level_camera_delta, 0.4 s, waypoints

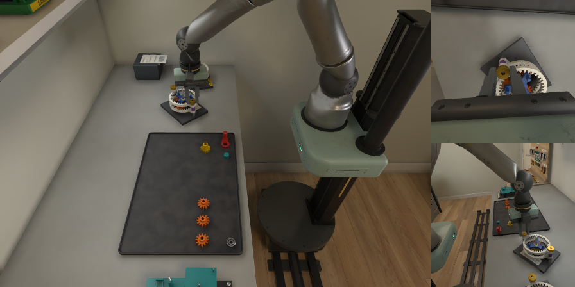R -82 576 805, 0 100 0, -99 0 -14, 22. Base. Camera 662, 0 71 71, 100 -1 0

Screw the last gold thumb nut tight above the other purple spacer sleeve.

R500501499500600500491 B500500500
